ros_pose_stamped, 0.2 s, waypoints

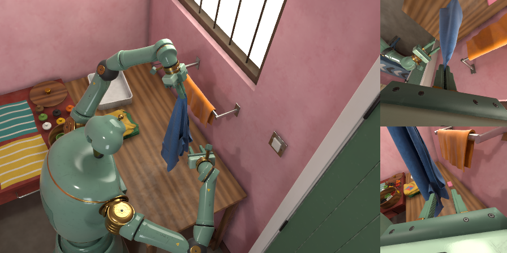R 529 -89 351, 27 87 -41, 96 -29 1, 38. L 507 40 582, 25 -41 -88, 85 53 0, 3. Base. Camera -95 -833 1672, 39 51 -77, 87 -49 12
right_pose: {position: {x: 0.5291, y: -0.0891, z: 0.3506}, orientation: {x: -0.674, y: -0.500, z: -0.439, w: 0.321}}
right_gripper: {position: 0.0379}
left_pose: {position: {x: 0.5073, y: 0.0399, z: 0.5820}, orientation: {x: 0.469, y: 0.848, z: -0.122, w: 0.216}}
left_gripper: {position: 0.0025}
base: {forward: 0.0000, left: 0.0000, turn_left: 0.000}

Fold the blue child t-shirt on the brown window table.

right_pose: {position: {x: 0.5429, y: -0.0504, z: 0.3374}, orientation: {x: -0.663, y: -0.514, z: -0.432, w: 0.331}}
left_pose: {position: {x: 0.5075, y: 0.0402, z: 0.5826}, orientation: {x: 0.469, y: 0.848, z: -0.122, w: 0.216}}
left_gripper: {position: 0.0004}
base: {forward: 0.0000, left: 0.0000, turn_left: -0.001}
